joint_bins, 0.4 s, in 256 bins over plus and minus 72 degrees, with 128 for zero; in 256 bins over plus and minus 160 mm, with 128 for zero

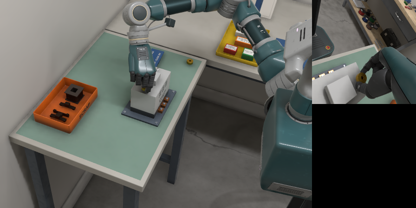R joints 119 52 -115 93 143 -83 -83, 471 -168 125, 0 -1 -100, -45 89 -1, 10, tips 15 28 124, 15 62 125, 6 45 62, -10 43 56, -22 42 51. Torso joints 528. Base. Camera 294 740 977, 11 -70 -71, -97 -22 7

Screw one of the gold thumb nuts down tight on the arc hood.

150 145 110 157 99 172 210 0 128 128 128 128 128 128 128 128 128 128 128 128 128 128 128 128 128 128 128
